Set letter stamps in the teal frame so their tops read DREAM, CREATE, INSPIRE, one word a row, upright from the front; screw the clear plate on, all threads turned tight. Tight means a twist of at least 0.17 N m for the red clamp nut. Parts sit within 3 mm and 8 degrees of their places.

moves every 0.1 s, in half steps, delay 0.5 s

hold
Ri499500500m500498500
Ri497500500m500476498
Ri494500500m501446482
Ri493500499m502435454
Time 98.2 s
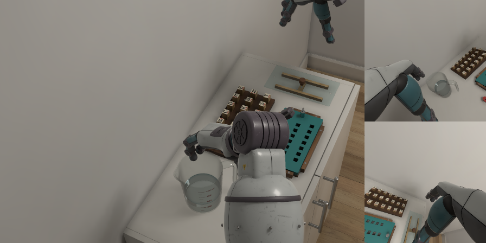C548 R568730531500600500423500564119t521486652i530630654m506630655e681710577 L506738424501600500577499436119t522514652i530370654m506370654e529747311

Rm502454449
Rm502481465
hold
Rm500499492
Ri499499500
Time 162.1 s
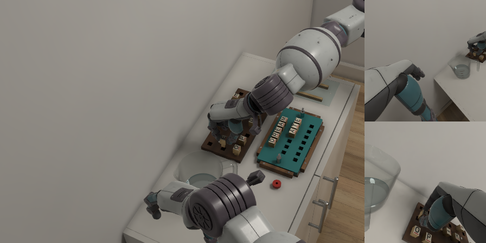C548 R507789487492600503412492546003t521540653i524573655m509554590e619738554 L486731382501600499577499436119t522514652i530370654m506370654e571709277

R609502505499502497500e563500535
R605502505m500500496e560500532
R595508506499502497500e555502529
R568522504m500501498
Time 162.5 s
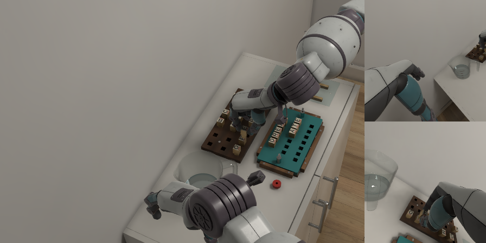C548 R525782488492600503412491547003t521540653i524573655m509554585e628734561 L486731382501600499577499436119t522514652i530370654m506370654e571709277

R541536501
R518536501
R506528501
R500516500
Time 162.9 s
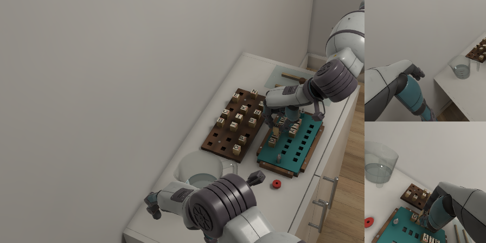C548 R548782489492600502413492548003t521540653i524573655m509554580e642734569 L486731382501600500577499436119t522514652i530370654m506370654e571709277

R500508500
R500504500
hold
hold
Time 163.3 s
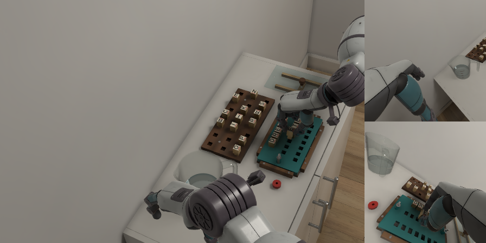C548 R556789489493600502413492549004t521540653i524573655m509555579e648737572 L486731382501600499577499436119t522514652i530370654m506370654e571710277

hold
R500502500501502498500
R497504501499506497500
R496506500498508496500
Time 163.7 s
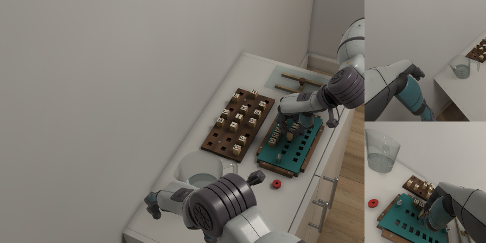C548 R556790489493600502413493549004t521540653i524573655m509555579e648739572 L486731382501600499577499436119t522514652i530370654m506370654e571710277

R497506501
R500508500
R502508501
R500508500e500498500
R500510500
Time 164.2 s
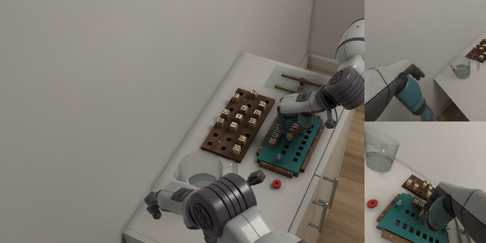C548 R556791489494600502414494551004t521540653i524573655m509555579e647739571 L486731382501600499577499436119t522514652i530370654m506370654e571710277

R501510498
R501512498
R500510500
R500510500
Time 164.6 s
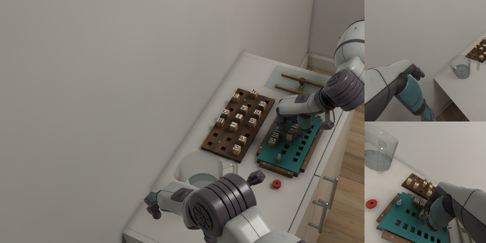C548 R556793489495600502415495552004t521540653i524573655m509555579e646740571 L486731382501600499577499436119t522514652i530370654m506370654e571710277

R500508500
hold
hold
hold
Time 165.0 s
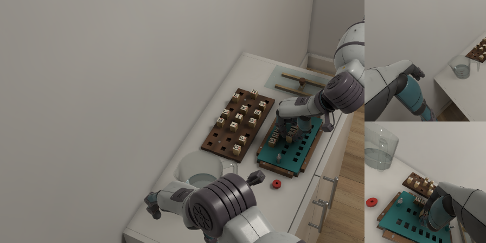C548 R556795489495600502415495552004t521540653i524573655m509555579e646741571 L486731382501600499577499436119t522514652i530370654m506370654e571709277

Rt501505499i501496499
Rt501500500i500499500
Rt500499500i500501500
hold
Rt500499500i500501500
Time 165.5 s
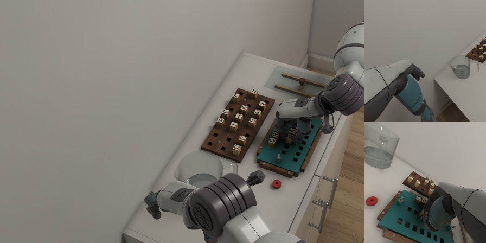C548 R556796489495600502415495552004t521540653i524573655m509555579e647742571 L486731382501600499577499436119t522514652i530370654m506370654e571709277

Ri500501500
Rt500497500i499503500
Ri499504500
hold
Rt500501500
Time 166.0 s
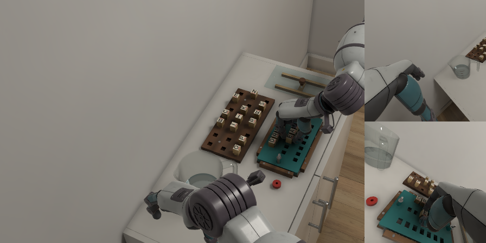C548 R556796489495600502415495552006t521538653i524575655m509555579e647742571 L486731382501600499577499436119t522514652i530370654m506370654e571709277

R499496502i499503500
R497484501
R490470505500498500500
R476458516i500501500m500500501e502470501
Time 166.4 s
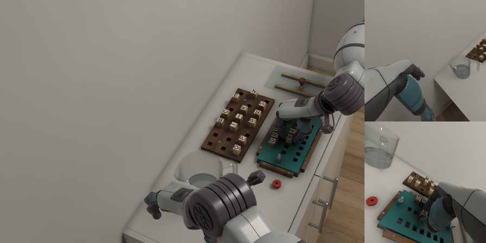C548 R556796489495600502415495552010t521536653i524576655m509555579e647742571 L486731382501600499577499436119t522514652i530370654m506370654e571709277

R454462530502496501500m500500502e502472501
R427480547501494503500t500499500m500499509e503486502
R415496556501494503500m500500506e498500499
R414504558501494503500m500500503e493504496
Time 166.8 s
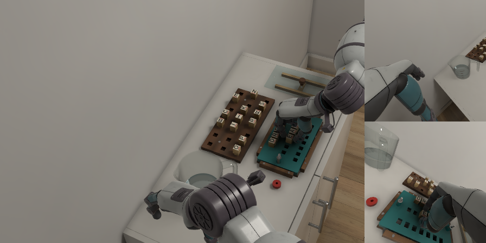C548 R556795489495600502415495552010t521537653i523579654m509555579e646741571 L486731382501600499577499436119t522514652i530370654m506370654e571709277

R429514548m500500503e496510500
R453530532501496503500m500500503
R475536518
R490530508m500500503
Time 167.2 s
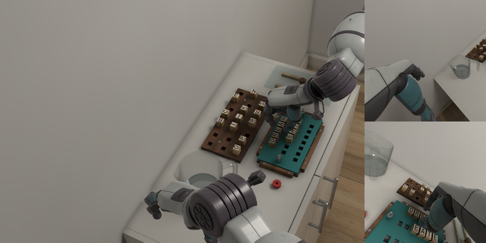C548 R546788495494600502413494550010t521537653i523580655m509555583e647736571 L486731382501600499577499436119t522514652i530370654m506370654e571709277

R499522502
R501514498m500500503
hold
hold
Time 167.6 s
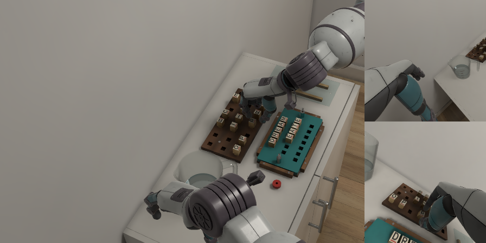C548 R531791505494600503412494547011t521536653i523580655m509554588e645738570 L486731382501600499577499436119t522514652i530370654m506370654e571710277

hold
R500502500t500503500i500498500
Rt500505500i500496500
hold
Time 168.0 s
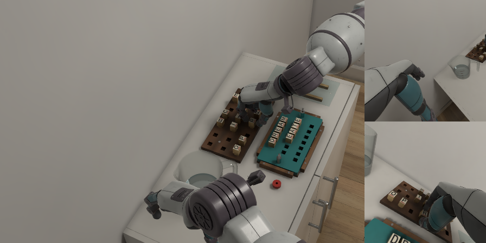C548 R530795506493600503412493546011t521536653i523580655m509554591e645742570 L486731382501600499577499436119t522514652i530370654m506370654e571710277

R500496500t500504500i500496500
R500488500t500501500i500499500
R500478500t500503499i500498499
R503458499t501506498i501494498m500500497e502472501
R510444492t501509498i501492498m500499496e500462500
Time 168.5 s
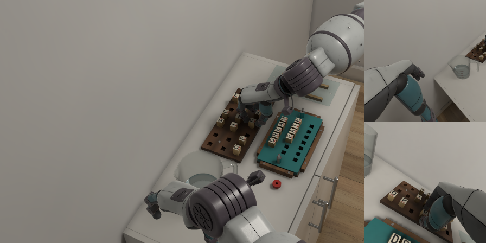C548 R530796506493600503412492546006t521539653i523577655m509554592e645742570 L486731382501600499577499436119t522514652i530370654m506370654e571710277

R529446471500502500500t501508498m500500496e498468499
R552462449i501492498m500500496e497478498
R566480437500502500500t501508498m500500496e497486498
R573494434500504500500m500500496e490492494
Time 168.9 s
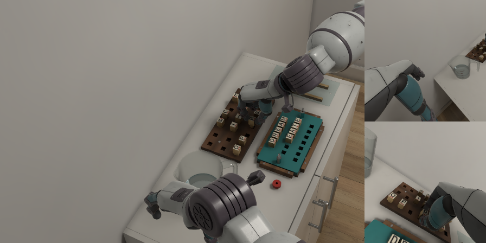C548 R530793506493600503412493546004t521541653i524576655m509555592e645741570 L486731382501600499577499436119t522514652i530370654m506370654e571710277

R569502436i501492498m500500496e487498494
R560510443499502497500e484502492
R541524459m500500496e485510493
R523534477
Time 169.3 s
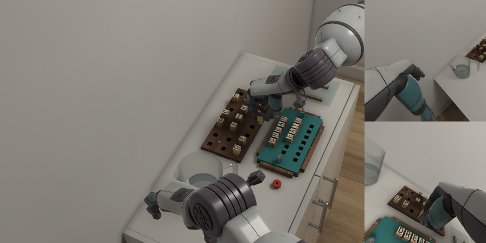C548 R538782499492600503412492547003t521542653i524575655m509555587e645734570 L486731382501600499577499436119t522514652i530370654m506370654e571709277

R511534490
R504526498m500501498
R500516500
hold
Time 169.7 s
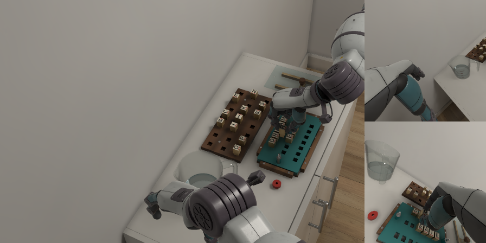C548 R551783486492600503413492549003t521541653i524575655m509555582e643734569 L486731382501600499577499436119t522514652i530370654m506370654e571709277

R500502500
hold
hold
hold
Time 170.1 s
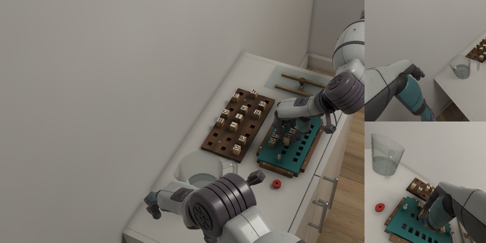C548 R553790484493600502413493549003t521541653i524575655m509555579e642738569 L486731382501600499577499436119t522514652i530370654m506370654e571709277

hold
R500502500501502503500
R499506497500502504500
R499508497
R500508500
R499508502
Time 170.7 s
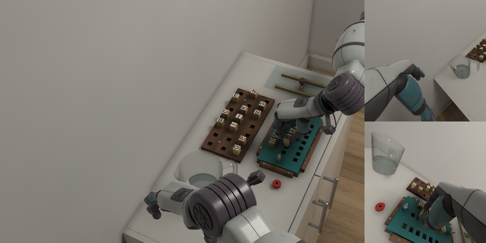C548 R553790484493600502413493549003t521541653i524575655m509556578e642738569 L486731382501600499577499436119t522514652i530370654m506370654e571709277

R500508500
R500510500
R500510500
R500510500e500498500
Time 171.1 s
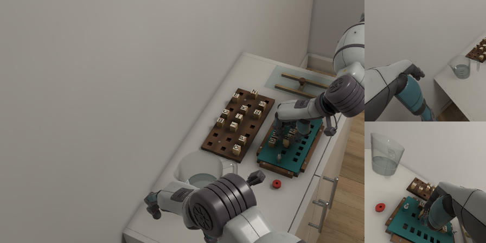C548 R553791484491600502414491550003t521541653i524575655m509556578e642740569 L486731382501600499577499436119t522514652i530370654m506370654e571709277

R500510500
R500510500
R500508500
R500504500
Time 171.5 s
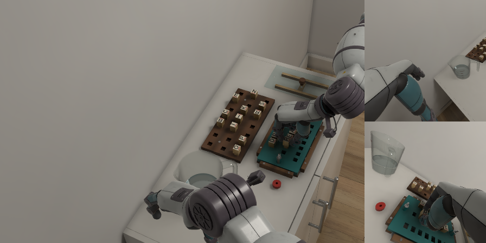C548 R553793484491600502414491550003t521541653i524575655m509556578e642741569 L486731382501600499577499436119t522514652i530370654m506370654e571709277

hold
hold
hold
Rt501504499i501496499
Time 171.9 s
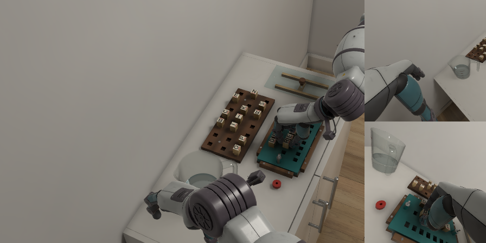C548 R553795484491600502414491550003t521541653i524575655m509556578e642741569 L486731382501600499577499436119t522514652i530370654m506370654e571709277

Rt501500500i500499500
Rt500499500i500501500
hold
Rt500499500i500501500
Ri500501500
Rt500497500i499504500
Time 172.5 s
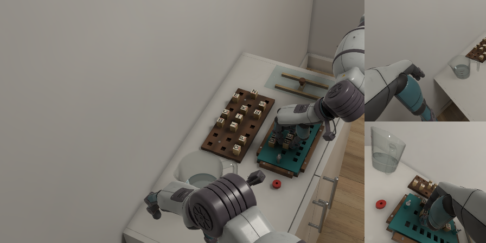C548 R553796484491600502414491550004t521541653i524575655m509556578e642742569 L486731382501600499577499436119t522514652i530370654m506370654e571709277

Ri500503500
Ri500502500
hold
R500494500
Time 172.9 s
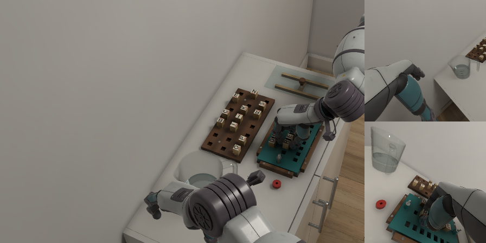C548 R553796484491600502414491550006t522539653i524577655m509556578e642742569 L486731382501600499577499436119t522514652i530370654m506370654e571709277

R500484500i499502500
R491470506i499501500m500500501
R477460519t500499500m500499506
R455466536m500498509e503474499
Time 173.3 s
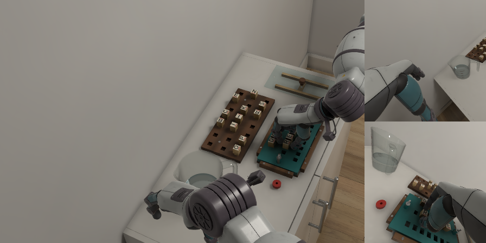C548 R553796484491600502414491550010t521537653i524579655m509556578e642742569 L486731382501600499577499436119t522514652i530370654m506370654e571709277

R431482552501498498500m500499508e503482502
R415494563m500500503e500494500
R411500566500498500500m500500503e497500498
R412500568m500499504e493500496
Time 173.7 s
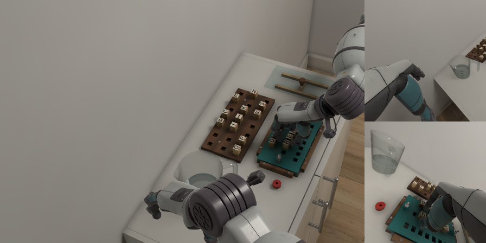C548 R553792484491600502414491550011t521537653i523580655m509556578e642740569 L486731382501600499577499436119t522514652i530370654m506370654e571709277

R412500568500498500500m499500503e489502496
R414502565m499501503e485504493
R419504561499498502500e484506492
R435514550501496503500e485510491
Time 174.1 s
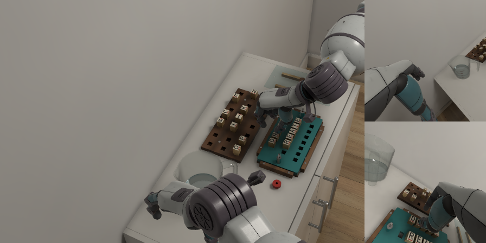C548 R539788495492600503413492549011t521536653i523581655m509554587e642736569 L486731382501600499577499436119t522514652i530370654m506370654e571709277

R456530534e488518493
R475536518
R491534506
R497520501
